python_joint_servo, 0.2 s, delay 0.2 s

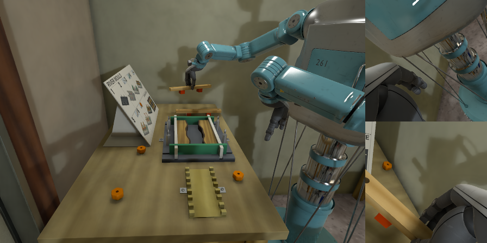R joints 21 63 -18 103 28 -101 95, 415 -538 156, 0 0 -100, 15 -99 0, 22, tips 15 28 124, 21 64 125, 4 65 126. L joints 56 16 -65 94 91 -97 -78, 327 20 143, 0 0 -100, 86 50 0, 96, tips 15 9 124, 22 -103 125, 4 -103 126. Torso joints 384. Base. Camera 787 473 431, -28 -87 -41, -95 30 2
right.servo_j([0.362, 1.104, -0.314, 1.797, 0.487, -1.771, 1.661])
right.gripper.move(0.022)
right.move_thumb(0.015, 0.028, 0.124)
right.move_index(0.021, 0.064, 0.125)
right.move_middle(0.004, 0.065, 0.126)
left.servo_j([0.985, 0.280, -1.127, 1.636, 1.592, -1.698, -1.355])
left.gripper.move(0.096)
left.move_thumb(0.015, 0.009, 0.124)
left.move_index(0.022, -0.103, 0.125)
left.move_middle(0.004, -0.103, 0.126)
torso.move(0.384)
base.move(0.000, 0.000, 0.000)

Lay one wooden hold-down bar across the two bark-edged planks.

right.servo_j([0.314, 1.131, -0.349, 1.939, 0.502, -1.608, 1.486])
right.gripper.move(0.007)
right.move_thumb(0.016, 0.043, 0.121)
right.move_index(0.020, 0.054, 0.123)
right.move_middle(0.005, 0.059, 0.123)
